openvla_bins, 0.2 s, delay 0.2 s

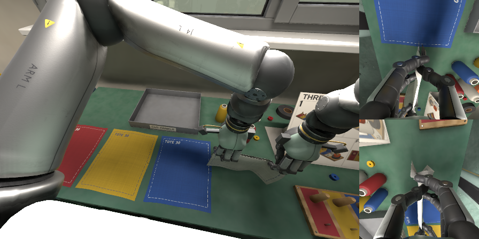R 322 136 433, 0 67 74, -17 73 -66, 0, tips 0 10 139, 23 0 142, 0 24 147, -23 13 145. L 148 112 455, 0 66 75, 15 -74 65, 0, tips 0 4 140, 23 11 141, 0 -14 147, -23 -8 144. Base. Camera 1373, 0 -66 -75

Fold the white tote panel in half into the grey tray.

127 127 127 128 128 128 0 128 128 128 128 128 128 128 128 128 128 128 128 127 127 127 128 128 128 0 128 128 128 128 128 128 128 128 128 128 128 128 128 128 128
